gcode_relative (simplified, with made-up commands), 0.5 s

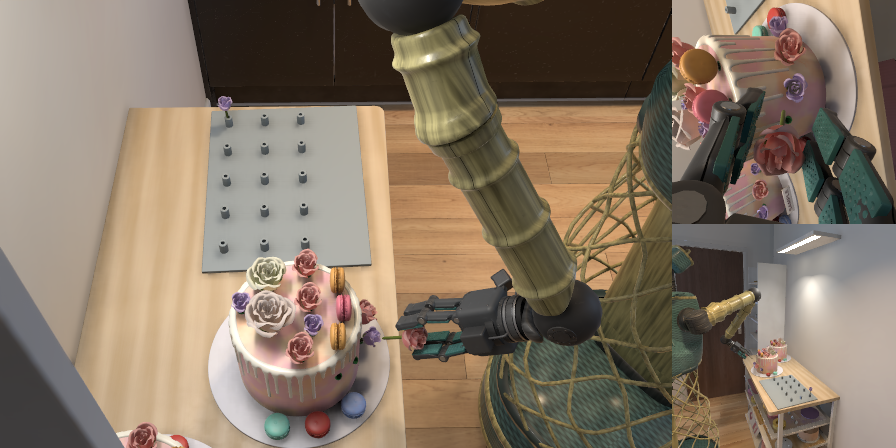R 589 -99 164, 49 -62 -62, -11 66 -74, 43. Camera 1009 277 1169, -34 -49 -80, -82 58 0

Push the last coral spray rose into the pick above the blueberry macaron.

G91 G1 X26.8 Y16.1 Z-22.5 A-2.5 B-2.8 C-0.3 S43.0
